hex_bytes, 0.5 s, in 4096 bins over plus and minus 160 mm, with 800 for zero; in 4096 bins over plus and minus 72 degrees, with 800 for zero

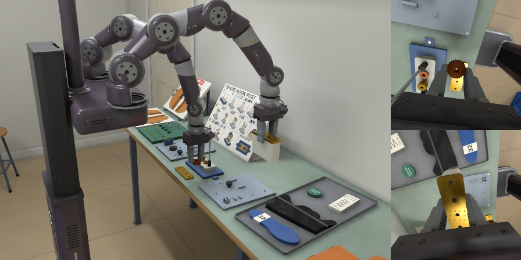R 252 483 1175, 0 100 1, -88 0 -48, 39. L 5 646 1340, 0 100 1, -88 0 -47, 34. Base. Camera 742, 0 36 93, 100 -1 0

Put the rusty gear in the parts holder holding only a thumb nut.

8067FC804800800800FEDC5A796A64800800800FFF800800800
